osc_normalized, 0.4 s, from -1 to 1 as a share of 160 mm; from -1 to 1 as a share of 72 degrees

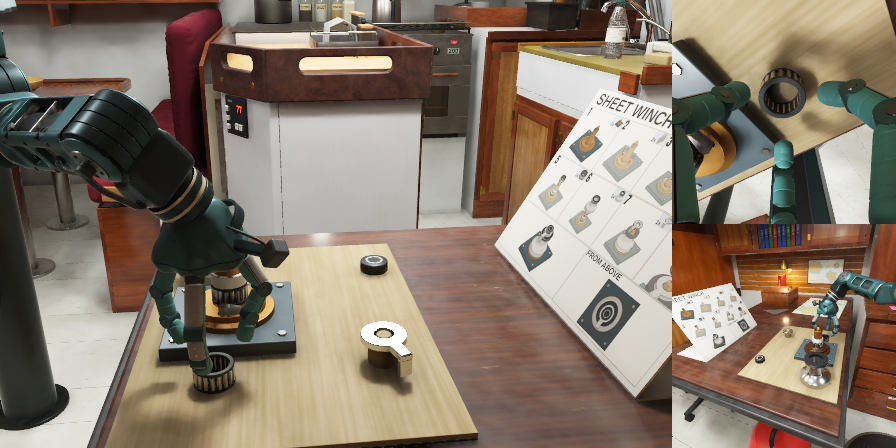R 460 -198 63, 0 -1 -100, -82 -57 0, 62, tips 0 -39 152, 34 20 153, -34 20 153. Base. Camera 630 -761 417, -5 93 -36, 100 6 -1

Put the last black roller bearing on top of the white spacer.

[0.008, 0.003, -0.057, 0.003, 0.002, 0.001, 0.24, 0.000, 0.028, 0.000, -0.021, -0.014, 0.000, 0.025, -0.018, 0.000, 0.000, 0.000, 0.000]
